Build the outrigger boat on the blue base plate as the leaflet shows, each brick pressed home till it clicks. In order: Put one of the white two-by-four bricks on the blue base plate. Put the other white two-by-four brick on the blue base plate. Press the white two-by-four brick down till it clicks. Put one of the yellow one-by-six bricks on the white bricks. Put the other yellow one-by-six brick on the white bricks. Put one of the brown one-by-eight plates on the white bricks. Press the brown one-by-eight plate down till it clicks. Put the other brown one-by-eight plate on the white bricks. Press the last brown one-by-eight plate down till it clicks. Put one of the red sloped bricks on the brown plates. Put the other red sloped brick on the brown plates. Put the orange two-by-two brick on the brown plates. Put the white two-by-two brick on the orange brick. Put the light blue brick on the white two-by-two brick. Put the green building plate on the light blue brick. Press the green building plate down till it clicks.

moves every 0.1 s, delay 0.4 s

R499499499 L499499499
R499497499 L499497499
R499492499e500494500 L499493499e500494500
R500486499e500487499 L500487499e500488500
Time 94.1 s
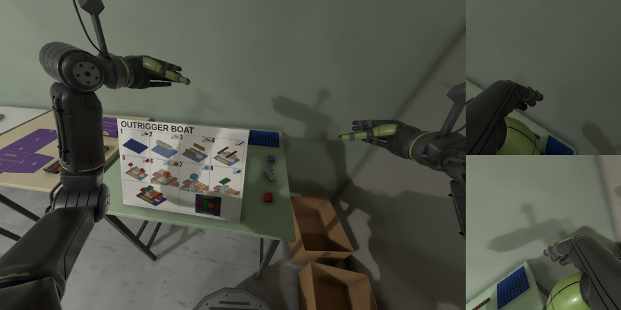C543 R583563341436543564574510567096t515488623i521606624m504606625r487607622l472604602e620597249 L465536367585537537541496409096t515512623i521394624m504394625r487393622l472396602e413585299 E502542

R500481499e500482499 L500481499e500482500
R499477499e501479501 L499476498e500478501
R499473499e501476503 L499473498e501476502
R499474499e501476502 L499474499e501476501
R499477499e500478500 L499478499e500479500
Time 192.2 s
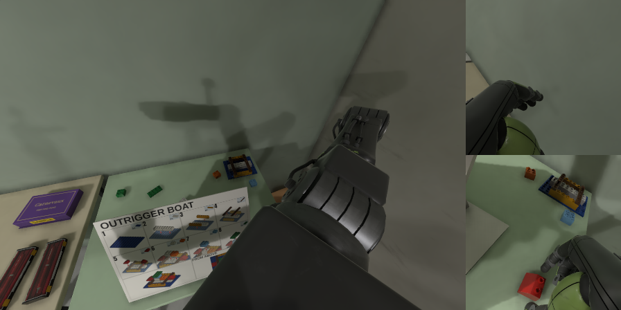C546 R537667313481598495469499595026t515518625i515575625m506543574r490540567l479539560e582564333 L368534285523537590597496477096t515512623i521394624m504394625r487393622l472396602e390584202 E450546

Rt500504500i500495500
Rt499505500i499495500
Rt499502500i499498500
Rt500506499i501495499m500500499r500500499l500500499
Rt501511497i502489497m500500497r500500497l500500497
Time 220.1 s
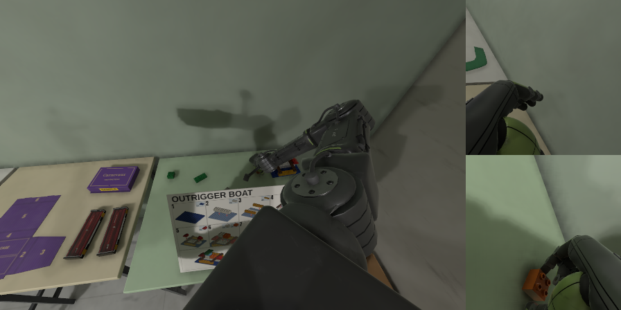C546 R534667384531593518450500587024t515519625i515572625m506543574r490540566l478539559e576562338 L368534285523537590597496477096t515512623i521394624m504394625r487393622l472396602e390584202 E450546

Rt500502500i500499500
Rt500508498i501493498m500500499r500500499l501500499
R500498499t501513496i502488496m500500497r500500497l501500497
R500494499t501516495i502484495
R500489499m500500497r500500497
R500483499t501516496m500500497r500500497l500500498
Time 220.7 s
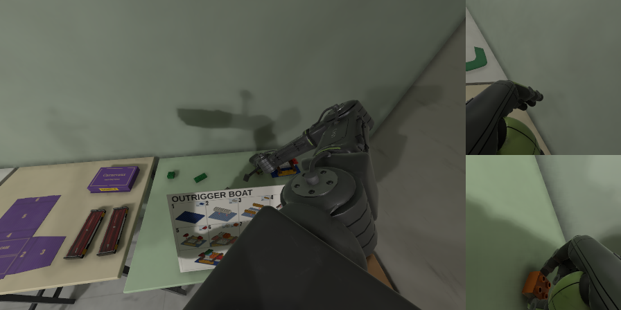C546 R534667384531593518450500587017t515524625i515568626m506543574r490540566l478539559e576562338 L368534285523537590597496477096t515512623i521394624m504394625r487393622l472396602e390584202 E450546

R500479499m500500497l500500498
R500485498m500500497r500500497l500500498
Rm500500497r500500497l500501498
hold
Rm500500497r500501497l500501498
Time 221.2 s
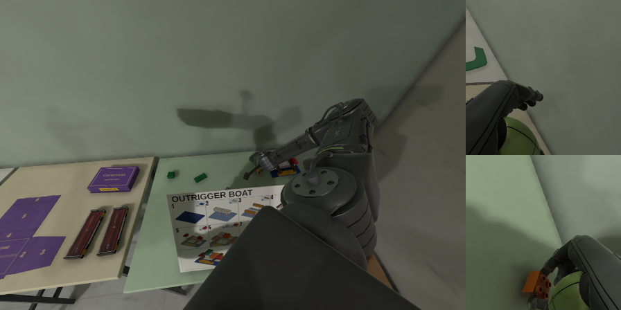C546 R534662384531593518450499587015t515525624i515566625m506543569r490540562l479540556e579559336 L368534285523537590597496477096t515512623i521394624m504394625r487393622l472396602e390584202 E450546

R501497500
R508490501500503500500
R516482503500506500500m500501498r499501499l500501498
R530479507501508500500
R542480511501510500500
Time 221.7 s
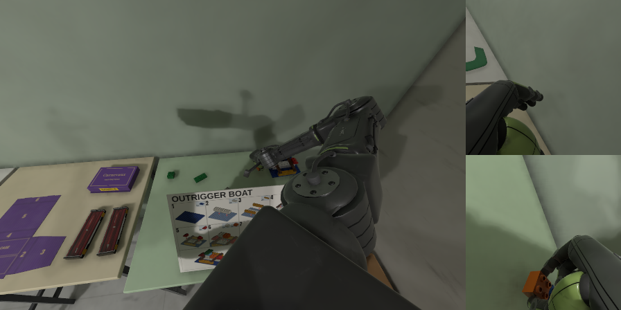C546 R534660383531593518450500587015t515525624i515566625m507544565r490541558l478541553e580558335 L368534285523537590597496477096t515512623i521394624m504394625r487393622l472396602e390584202 E450546

R548485513500511500500m500501500r500502499e518488484
R548491513500511501500
R545496512500510501500
R540501510500509500500
R528506508501508499500
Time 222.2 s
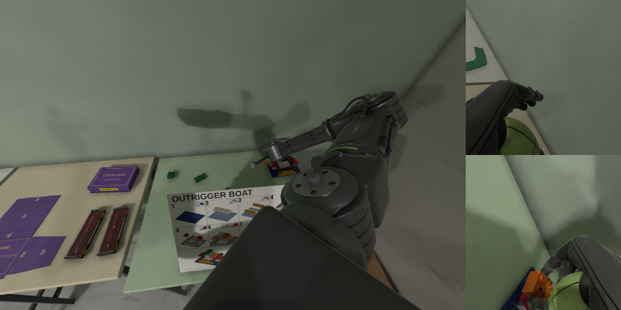C546 R549651388534593514463499593015t515525624i515566625m507544563r490542556l478542551e588551328 L368534285523537590597496477096t515512623i521394624m504394625r487393622l472396602e390584202 E450546

R517509504501506499500
R507506501501503500500
R502501499
hold
hold
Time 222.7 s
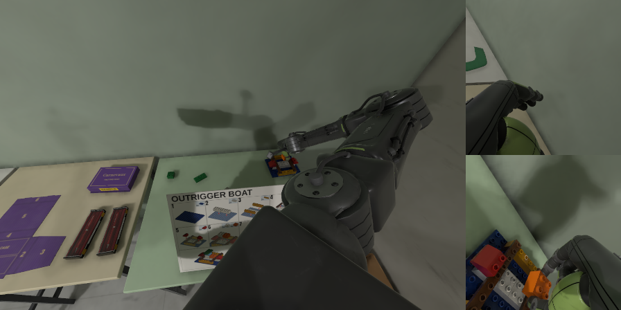C546 R569652394535593509479498598016t515525624i515566625m507545563r490543556l478542550e589550327 L368534285523537590597496477096t515512623i521394624m504394625r487393622l472396602e390584202 E450546

hold
R500507498500501499500
R500514498500502499500
R500513498500501499500
R500507499
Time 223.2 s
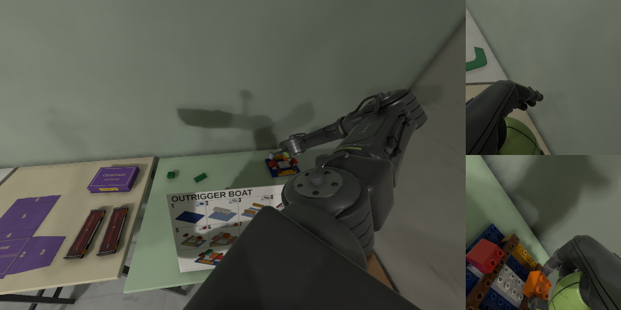C546 R570653394535593509481498598016t515525624i515566625m507545563r490543556l478542550e589550327 L368534285523537590597496477096t515512623i521394624m504394625r487393622l472396602e390584202 E450546

R501504498
R501502498
R501501499
R501500499
R501500499
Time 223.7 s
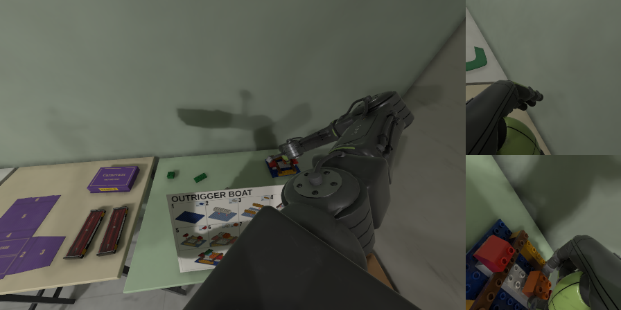C546 R570659394536593508482498598016t515525624i515566625m507545563r490543556l478542550e586553330 L368534285523537590597496477096t515512623i521394624m504394625r487393622l472396602e390584202 E450546

hold
hold
R500501499t501518495i503482494
R500503499t501522494i504479493
R500505498i504478493
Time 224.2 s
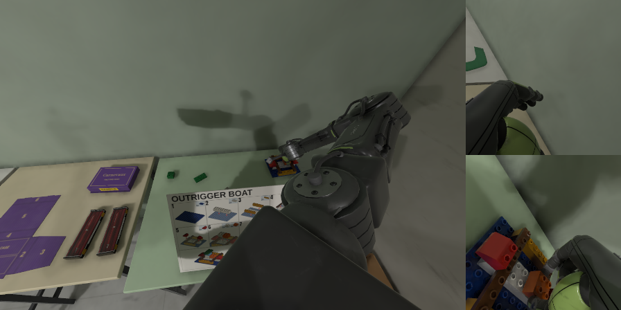C546 R571660394536593508482498598016t515525624i515566625m507545563r490543556l478542550e586553331 L368534285523537590597496477096t515512623i521394624m504394625r487393622l472396602e390584202 E450546

R500507498t502523494
R501508499
R501508499
R501508498
R501507497
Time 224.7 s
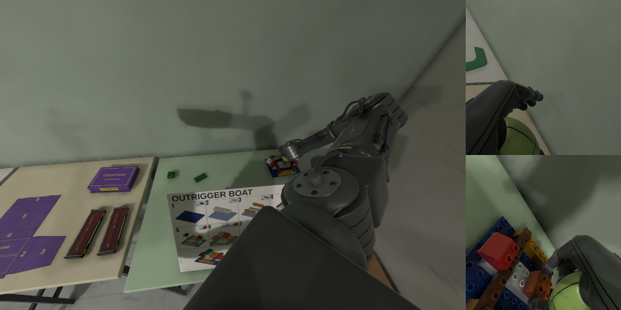C546 R571661394537593508483498598015t515526624i516566625m507545563r490543556l478542550e585554332 L368534285523537590597496477096t515512623i521394624m504394625r487393622l472396602e390584203 E450546

hold
hold
Rt504522494
hold
hold
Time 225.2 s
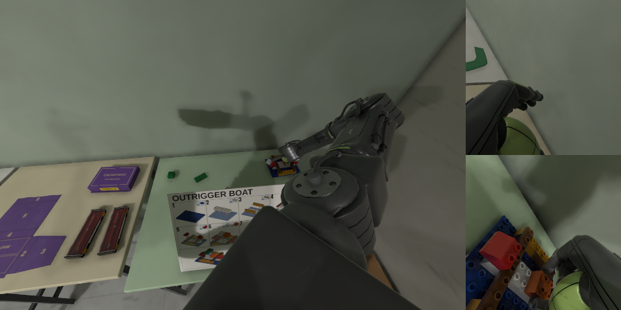C546 R571662394537593509483498599015t514526624i516566625m507545563r490543556l478542550e585555332 L368534285523537590597496477096t515512623i521394624m504394625r487393622l472396602e390584203 E450546

R501503498
R500500498
R500499499
R499498500
R496497504
R494498508
R494498508t504523493
R496498506
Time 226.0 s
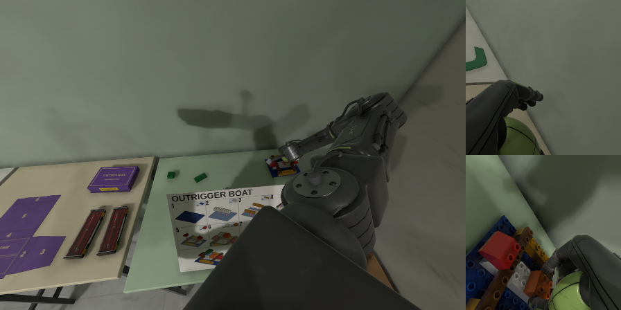C546 R571661394536593508483498598015t515525624i516566625m507545563r490543556l478542550e585554331 L368534285523537590597496477096t515512623i521394624m504394625r487393622l472396602e390584202 E450546

R498498503
hold
R500498499
hold
Rt502517495i502484495
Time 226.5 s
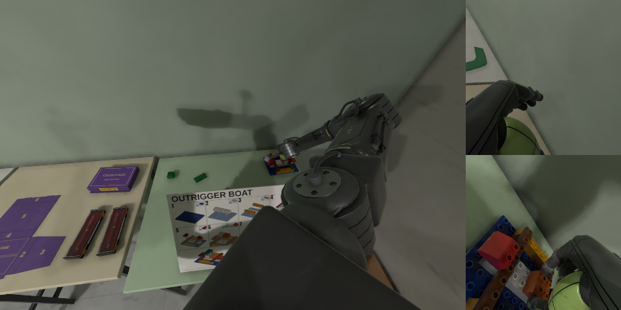C546 R568661397536593508482499598015t516525624i516566625m507545563r490543556l478542550e583555333 L368534285523537590597496477096t515512623i521394624m504394625r487393622l472396602e390584202 E450546

Rt500506499i500494499
R500497498t500499500i500501500
Rt500497500i500503500
R501496498t500495500i500505500
R501494497t499486500i500515500m500499505r500498504l500498504
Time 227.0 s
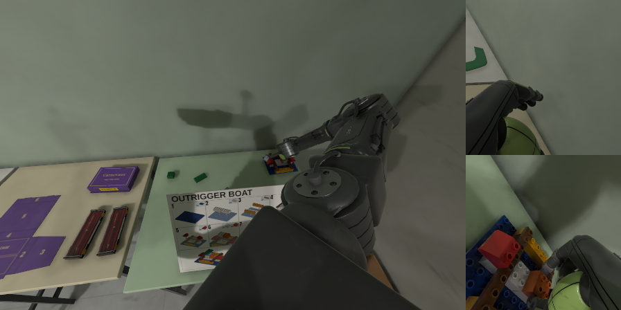C546 R568661398536593508482499598016t516525624i516566625m507545563r490543556l478542550e583555333 L368534285523537590597496477096t515512623i521394624m504394625r487393622l472396602e390584202 E450546

R500492497t499489500i499513500m500500506r500499504l500499503
R500488498i499508500m500500506r500498507l501498506
R499483499500499500500m500500506r500500504l501499503
R494476502500493500500r500500504l500500502
R487468505500485500500m500499504r500500502l500500502
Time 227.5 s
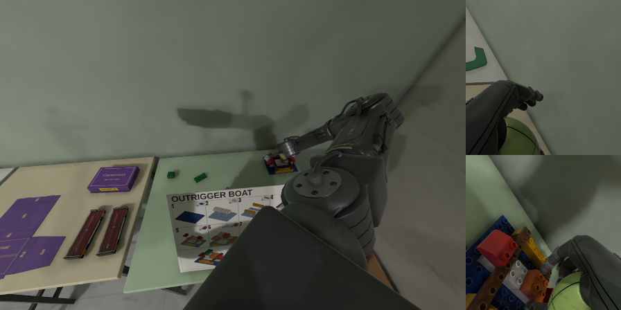C546 R568659397536593508482498598034t515513625i516580626m507544567r490542559l478540553e585554331 L368534285523537590597496477096t515512623i521394624m504394625r487393622l472396602e390584202 E450546

R475463508500480500500t500501500r500500502
R466462510499477500500
R459463510499476500500r500499501l500500502
R456466509500475500500r500499501e500498500
R454470506500474500500l501500501
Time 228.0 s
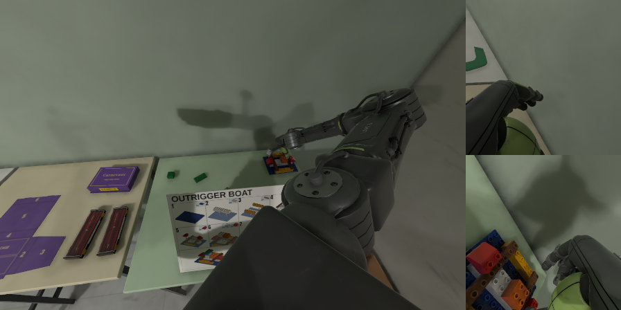C546 R562645400534593515464498593036t515511624i515581626m507544574r490541564l478539558e590548326 L368534285523537590597496477096t515512623i521394624m504394625r487393622l472396602e390584202 E450546

R453473502500474500500r500500501
R452479495500473500500
R452483489500471500500
R455489483500471500500
R457494477500471500500
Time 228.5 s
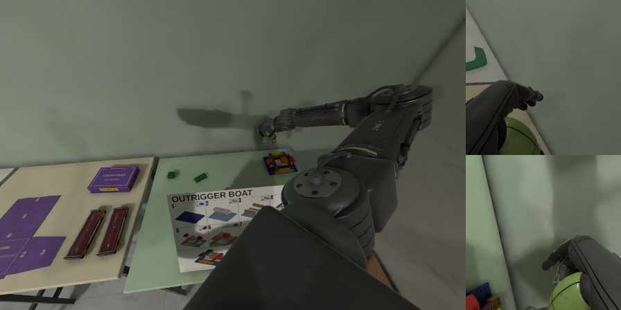C546 R538628405524593529425499566036t515512624i515581626m507544574r490540566l479539559e590546326 L368535285523537590597496477096t515512623i521394624m504394625r487393622l472396602e390584202 E450546

R461501471500470500500
R465507465499470500500
R470513461500471501500
R474518457500472501500
R480523455500473500500
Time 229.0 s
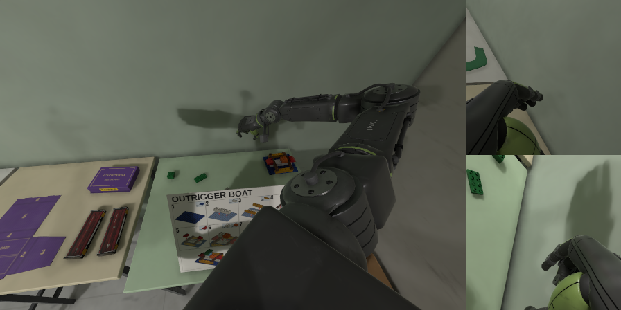C546 R513623395506593537402499518036t515512624i515581626m507544574r490540566l479539559e586548330 L368535285523537590597496477096t515512623i521394624m504394625r487393622l472396602e390584202 E450546

R484526454500474500500
R488530454500475500500
R492533456500476500500
R495534461500477500500
R498532469500479500500
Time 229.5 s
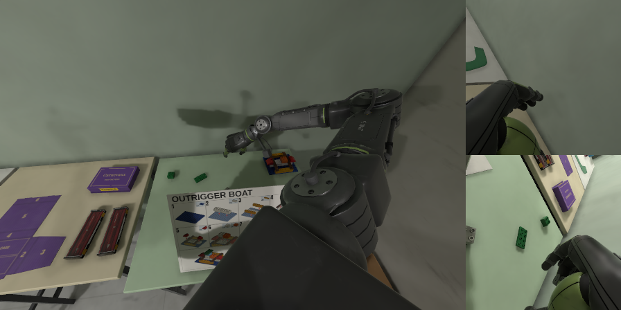C546 R499635372487593536406499467036t515512624i515581626m507544574r490540566l479539559e583553333 L368535285523537590597496477096t515512623i521394624m504394625r487393622l472396602e390584202 E450546

R500527480500484500500
R500520489500488501500
R501510495500493500500
R501502498
hold
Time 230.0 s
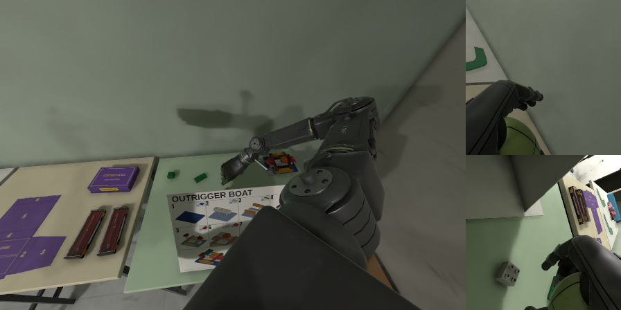C546 R496653354475593528425500434036t515512624i515581626m507544574r490540566l479539559e577560337 L368535285523537590597496477096t515512623i521394624m504394625r487393622l472396602e390584202 E450546

hold
R497510496t500505500i500495500
R495521494
R497524495i500495500
R499519497t500504500i500494500
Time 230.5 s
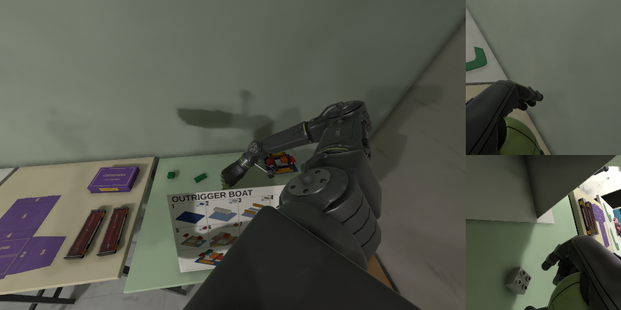C546 R496656353473593526430500429036t515512624i515581626m507544574r490540566l479539559e576562338 L369534285523537590597496477096t515512623i521394624m504394625r487393622l472396602e390584202 E450546

R499512497t500504500i500494500
R500506498t500504500i500494500
Rt500504500i500494500
Rt500504500i500494500
Rt499504500i500493500
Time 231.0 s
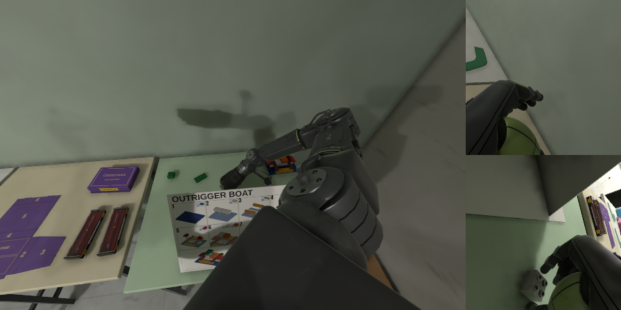C546 R494666351473593526429500429025t515518625i515573626m507544574r490540566l479539559e572568339 L369535285523537590597496477096t515512623i521394624m504394625r487393622l472396602e390584202 E450546

Rt499505500i500493500
Rt500503499i501495499
Rt501510498i501490497m500500498r500500498l500500499
Rt502516496i503485495m500500497r500500497l500500497
R500498499t502517496i502485495m500500497
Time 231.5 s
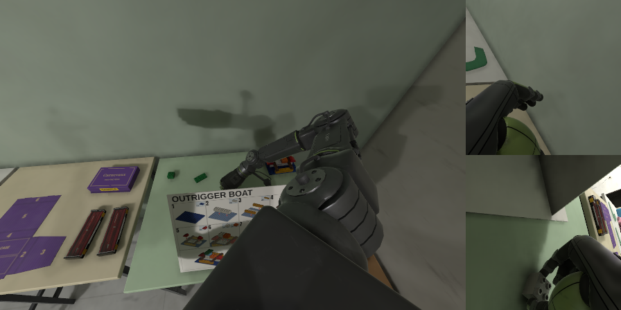C546 R494667351473593526429500429018t515522625i515566626m507544574r490540566l479539559e572569339 L369535285523537590597496477096t515512623i521394624m504394625r487393622l472396602e390584202 E450546

R500494499t502519496i503484495m500500497r500500497
R500490499m500500497r500500497l501501498
R500483499m500500497l501501498
R500479499t502517496m500500497r500500497l501501498
R500485499m500500497l500500498
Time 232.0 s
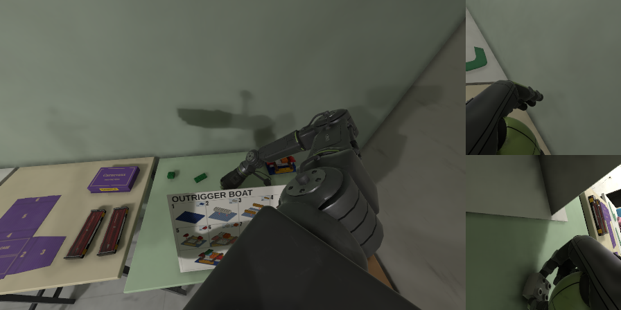C546 R494666351473593526429500429016t515523624i515564626m507544571r490540563l479539557e572568339 L369535285523537590597496477096t515512623i521394624m504394625r487393622l472396602e390584202 E450546

Rm500500497r500501497l500500498
hold
Rm500500497r500501498l500501498
R500497500500501500500
R500487503501506500500
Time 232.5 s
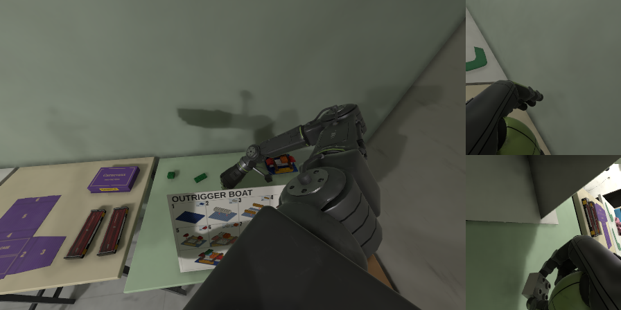C546 R494660351473593526429500429016t516523625i516564626m507544566r490541558l479540553e574564339 L369535285523537590597496477096t515512623i521394624m504394625r487393622l472396602e390584202 E450546

R499475509501512500500m500501499r499501499l500501499
R499465521500518500500
R499459532500523500500
R502459539500524500500
R505462542500525500500
R509466543500526500500
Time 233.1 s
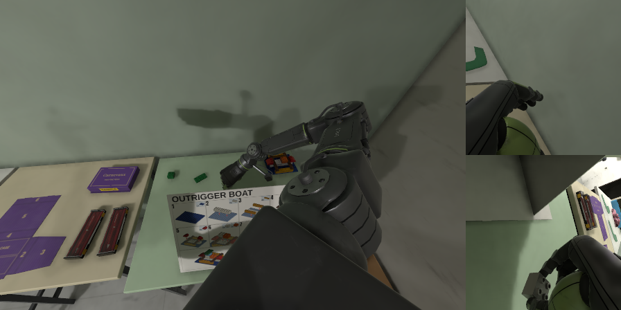C546 R494653355477593530421500439016t516523625i516564626m507545563r490542557l478542551e578559337 L369535285523537590597496477096t515512623i521394624m504394625r487393622l472396602e390584202 E450546

R512468543501527500500
R517472541501528500500
R522476539501529500500
R528483536500530500500e507498495
R533488532500531501500e507499495
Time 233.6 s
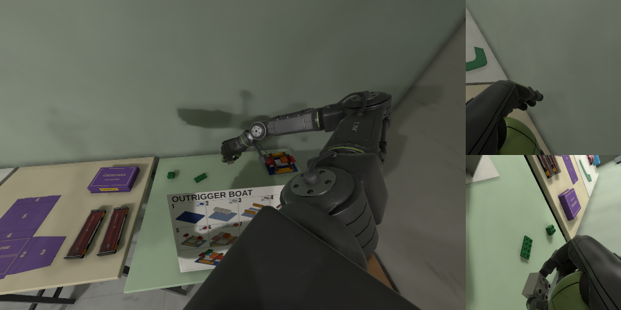C546 R498632378492593537402500480016t516523625i516564626m507545563r490542556l478542551e583553333 L368535285523537590597496477096t515512623i521394624m504394625r487393622l472396602e390584202 E450546

R537495525501531500500
R541501519501531500500
R544509512501530500500
R546514506501529500500
R546520500501528500500
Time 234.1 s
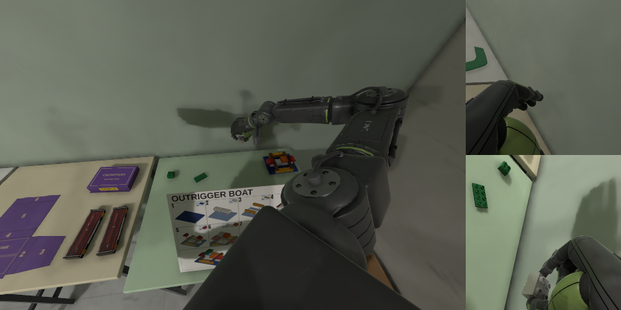C546 R513622398512593536406499535016t516523625i516564626m507545563r490542556l478542551e586550330 L368534285523537590597496477096t515512623i521394624m504394625r487393622l472396602e390584202 E450546

R546525496501527500500
R545529492501526500500
R542532489500526500500
R536532488500524500500t503517496i501484495r500501499
R528531489501521499500
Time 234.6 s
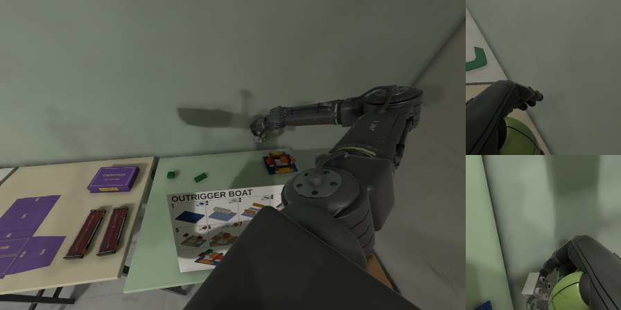C546 R538631402529592524439499579016t516523625i516564626m507545563r490542556l478542551e589548327 L368534285523537590597496477096t515512623i521394624m504394625r487393622l472396602e390584202 E450546

R517526492501516499500
R509519495501512500500
R504510497500507500500
Rt500518495
hold
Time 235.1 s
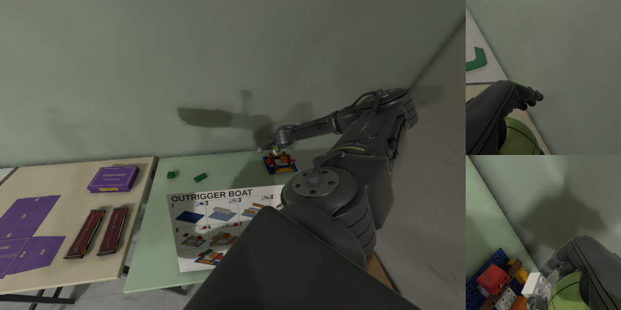C546 R558649397537592510478499597016t517523625i515564626m507545563r490543556l478542551e586552331 L368534285523537590597496477096t515512623i521394624m504394625r487393622l472396602e390584202 E450546

hold
hold
R500501500499497500500
R500504501497495500500
R501507500498496500500
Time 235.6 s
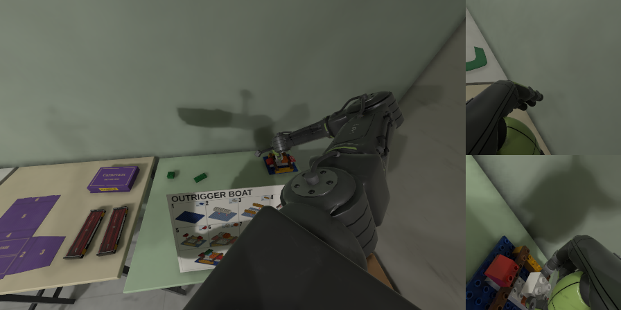C546 R560653396538592506486499599016t517524624i515565626m507545563r490543556l478542551e584553332 L368534285523537590597496477096t515512623i521394624m504394625r487393622l472396602e390584202 E450546

R501507499
R502507499t500517496i503483495
R502506500
R501505499
R501504499
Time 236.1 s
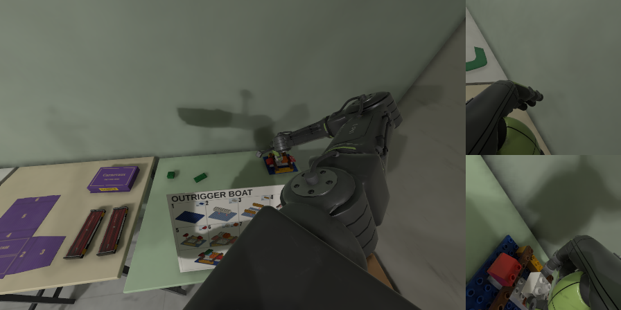C546 R560656397538592506481501598016t517524624i515565626m507545563r490543556l478542551e583554333 L368534285523537590597496477096t515512623i521394624m504394625r487393622l472396602e390584202 E450546

R501503499
R500502499
hold
R500500498
hold
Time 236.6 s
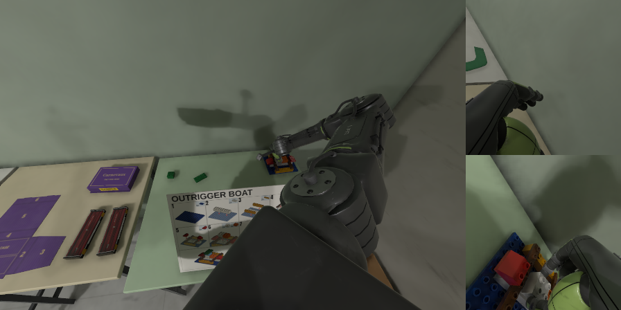C546 R560659397538592506481501598016t517524624i515565626m507545563r490543556l478542551e582556334 L368534285523537590597496477096t515512623i521394624m504394625r487393622l472396602e390584202 E450546

hold
R503500498
R505500498
Rt499517496
R502500499
hold
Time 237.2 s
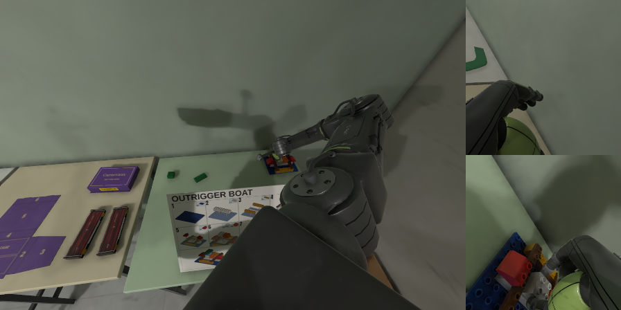C546 R561660397537593506481501598016t516524624i515565626m507545563r490543556l478542551e582556334 L368534285523537590597496477096t515512623i521394624m504394625r487393622l472396602e390584202 E450546

hold
hold
R504500500
R507500501
R506500500
hold
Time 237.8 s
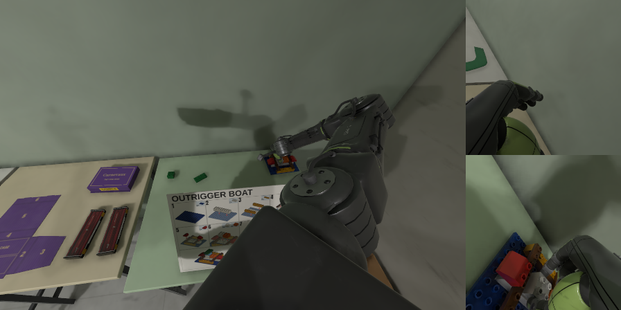C546 R562660397538592506481501598016t516524624i515565626m507545563r490543556l478542551e582556334 L368534285523537590597496477096t515512623i521394624m504394625r487393622l472396602e390584202 E450546

R501499499
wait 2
R504499499
R507499499
R506500499
Rt502517496
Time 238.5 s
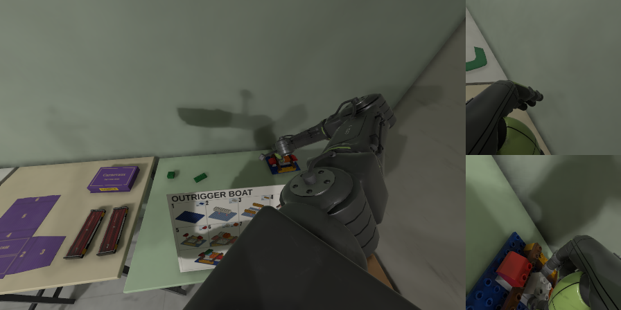C546 R563660398537593506481501598016t515524624i515565626m507545563r490543556l478542551e582556334 L368534285523537590597496477096t515512623i521394624m504394625r487393622l472396602e390584202 E450546

hold
hold
R504500499
R508500499
R507500499
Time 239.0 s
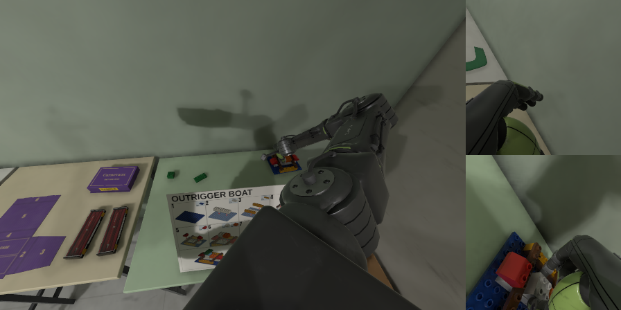C546 R565660398538592506481501598016t515524624i515565626m507545563r490543556l478542551e583555333 L368534285523537590597496477096t515512623i521394624m504394625r487393622l472396602e390584202 E450546

hold
hold
R500502499t502520495i503480493
R500504499t503523493i504477491
R500506499t503524493
R500507498
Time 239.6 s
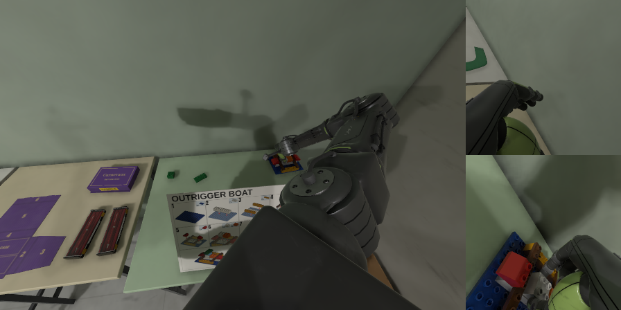C546 R567660398538592506481501598016t515524624i515565626m507545563r490543556l478542551e583555333 L368534285523537590597496477096t515512623i521394624m504394625r487393622l472396602e390584202 E450546

R500508498
R499509498
hold
R500509497
hold
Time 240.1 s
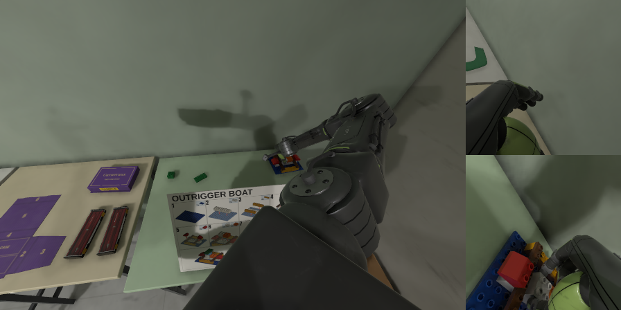C546 R568661398538592507482500598016t516524624i517564625m507545563r490543556l478542551e582556334 L368534285523537590597496477096t515512623i521394624m504394625r487393622l472396602e390584203 E450546

hold
hold
R500504498
R499501497
R498499498
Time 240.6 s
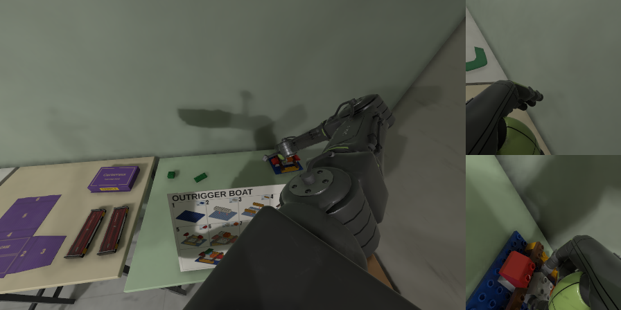C546 R568662399538592507482500598016t515524624i517564625m507545563r490543556l478542551e582556335 L368534285523537590597496477096t515512623i521394624m504394625r487393622l472396602e390584203 E450546

R496498497t502524493i502476491
R490498497
R484498497
R483497497
R487497497
R494498498
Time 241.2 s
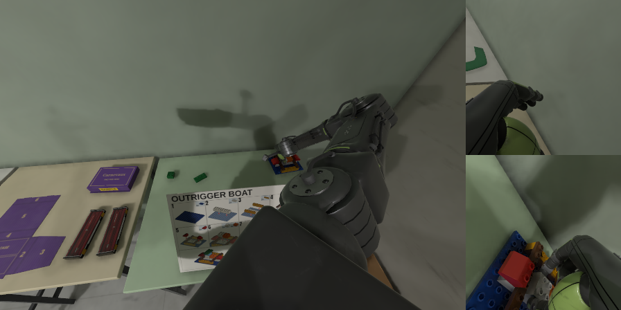C546 R566661397538592506481501598016t515524624i515564625m507545563r490543556l478542551e582556333 L368534285523537590597496477096t515512623i521394624m504394625r487393622l472396602e390584202 E450546

R498498499
hold
Rt501524493
Rt500518495i503482494
R500498498t500506499i501494499
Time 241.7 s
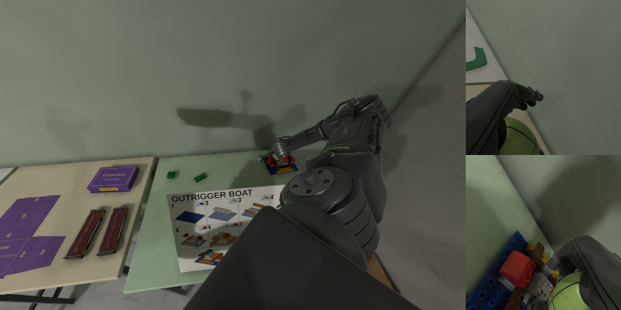C546 R560661396538592506481501598016t515524624i515564625m507545563r490543556l478542551e581557334 L368534285523537590597496477096t515512623i521394624m504394625r487393622l472396602e390584202 E450546

Rt500499500i500501500
R501497497t501497500i500503500
R501496497t500495500i500505500
R501494497t500486500i500517500m500499505r500498504l500498503
R500492497t500490500m500499506r500499504l500499503
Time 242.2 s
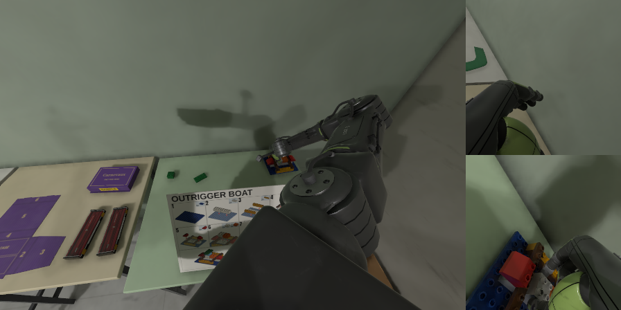C546 R560661396537592506481501598018t515522624i515565626m507545563r490543556l478542551e581557334 L368534285523537590597496477096t515512623i521394624m504394625r487393622l472396602e390584202 E450546

R500488497t500494500i500510500m500500506r500498507l501498506
R501484496m499500506l500499502
R506482488499501502500t500501500m499500505r500500504l501498503
R511482477499501504500m500499504r500500502l501499503e520484481
R517485466500501505500r500500502e524483475
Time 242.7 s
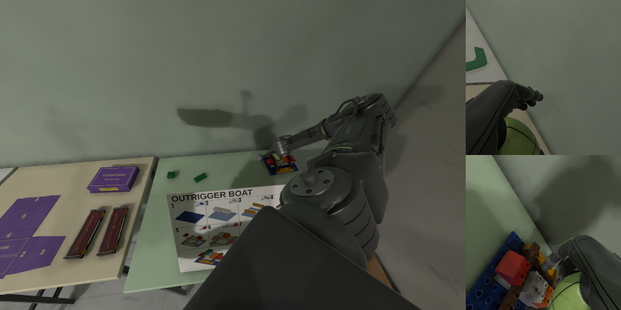C546 R560657395538592506481501598037t515511624i515582626m507544568r490541560l478541554e583555333 L368534285523537590597496477096t515512623i521394624m504394625r487393622l472396602e390584202 E450546

R521491457500501506500m500500501r500500502e523481472
R523497453499501506500l500500501
R523502454499501505500r500500501
R520504459500501505500
R517507464500501505500
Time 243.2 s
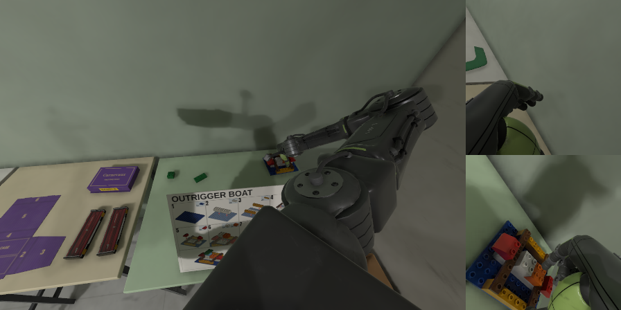C546 R567650382531595506482500598036t515512624i515582626m506543574r490541565l479539559e593546322 L368534285523537590597496477096t515512623i521394624m504394625r487393622l472396602e390584202 E450546

R513510473499500505500
R508511483499500503500
R504508492
hold
R499499500500500500500
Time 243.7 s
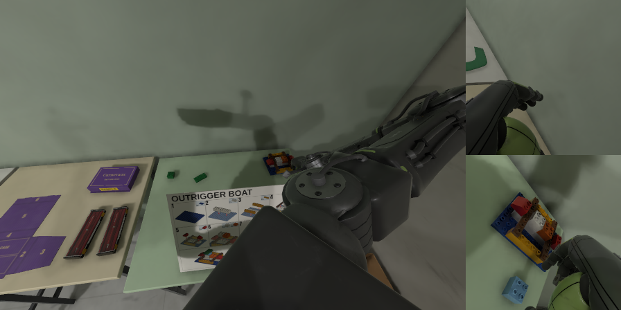C546 R577654361522598504483499599036t515512624i515582626m506544574r490541566l479539559e601542310 L368534285523537590597496477096t515512623i521394624m504394625r487393622l472396602e390584202 E450546

R499498499
hold
hold
R499509505t500505500i500496500
R498519511501499500500
